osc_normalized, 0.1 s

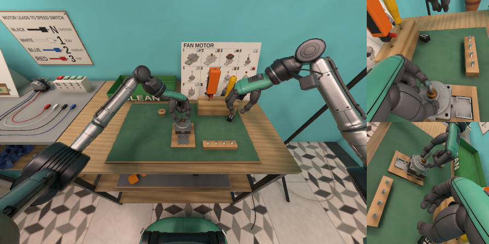R 485 -198 154, 0 0 -100, 25 97 0, 20, tips 15 29 124, 23 64 125, 6 64 125, -10 40 66, -21 39 59. L 501 5 90, -36 -19 -91, -46 89 -1, 14, tips 15 -27 124, 15 -68 125, 7 -43 73, -10 -41 64, -22 -40 57. Base. Head 0 39. Camera 148 0 454, 68 0 -74, 0 -100 0

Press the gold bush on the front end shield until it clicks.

[0.000, 0.000, 0.000, 0.000, 0.000, 0.000, 0.58, 0.000, 0.000, 0.000, 0.000, 0.000, 0.000, 0.000, 0.000, 0.000, 0.000, 0.000, 0.000, 0.000, 0.000, 0.000, 0.000, 0.000, 0.000, 0.000, 0.000, 0.000, 0.73, 0.000, 0.000, 0.000, 0.000, 0.000, 0.000, 0.000, 0.000, 0.000, 0.000, 0.006, -0.003, -0.002, 0.007, 0.004, 0.000, 0.000, 0.000, 0.000, 0.000]
